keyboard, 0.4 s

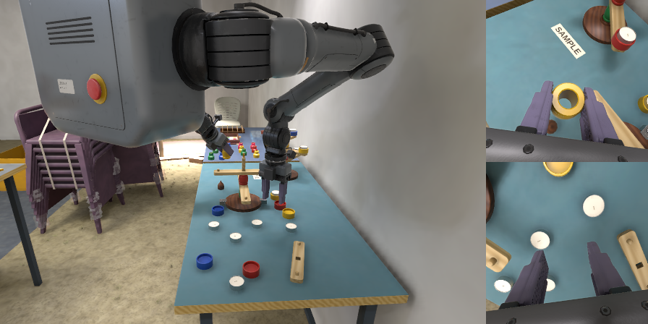R 107 412 841, 1 100 1, 83 0 -55, 50. L -68 359 1190, 46 71 54, 76 0 -65, 35. Base. Camera 1336, 0 33 95, 100 -1 0

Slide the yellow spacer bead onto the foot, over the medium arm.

L> d34 r55 s69 x15
